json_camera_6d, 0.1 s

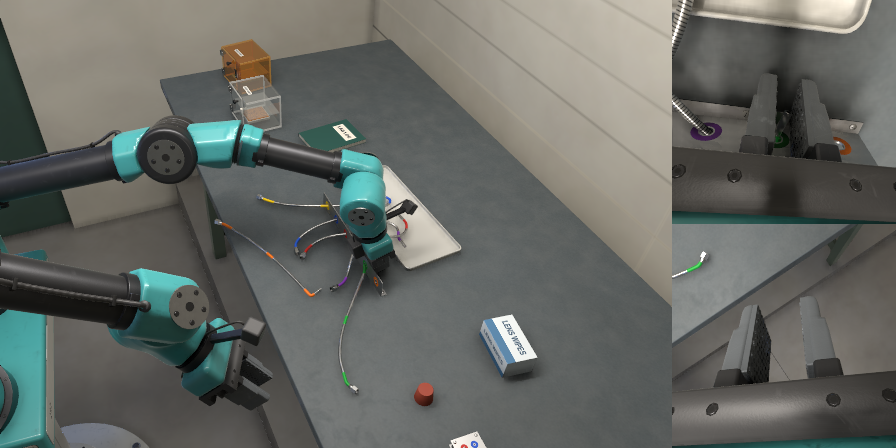R -112 229 851, 67 60 44, -3 60 -80, 26. L 87 79 1283, 20 64 74, 40 64 -66, 14. Camera 953, 4 -73 -69
{"right": {"position": [-0.112, 0.229, 0.851], "rotation": [0.745, -0.519, -0.419, -0.027, 0.604, -0.796], "gripper": 0.026}, "left": {"position": [0.087, 0.079, 1.283], "rotation": [0.893, -0.430, 0.134, 0.405, 0.636, -0.657], "gripper": 0.014}}

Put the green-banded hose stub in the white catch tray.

{"right": {"position": [-0.112, 0.229, 0.851], "rotation": [0.745, -0.519, -0.419, -0.027, 0.604, -0.796], "gripper": 0.026}, "left": {"position": [0.088, 0.079, 1.283], "rotation": [0.893, -0.431, 0.134, 0.405, 0.636, -0.657], "gripper": 0.000}}
